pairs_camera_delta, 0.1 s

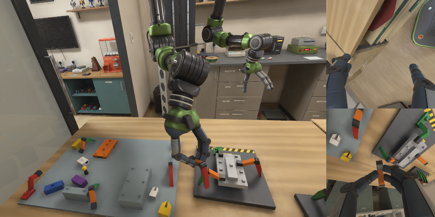R 86 135 420, 36 91 20, 86 -41 32, 5, tips 0 -12 144, 12 11 146, -12 10 146. L 500 -106 860, 26 96 11, -37 0 93, 126, tips 0 75 145, 12 -74 147, -12 -74 147. Base. Camera 1312, -8 -87 -48

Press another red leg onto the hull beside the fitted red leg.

R: position x=+60 y=-6 z=+3 rotation rx=-2.0 ry=-16.8 rz=-10.8 grip=-5 thumb thumb_x=+0 thumb_y=+31 thumb_z=-19 index index_x=+0 index_y=-26 index_z=-15 middle middle_x=+0 middle_y=-27 middle_z=-15 | L: position x=+0 y=+0 z=+0 | base forward=+0 left=+0 turn_left=+0.0
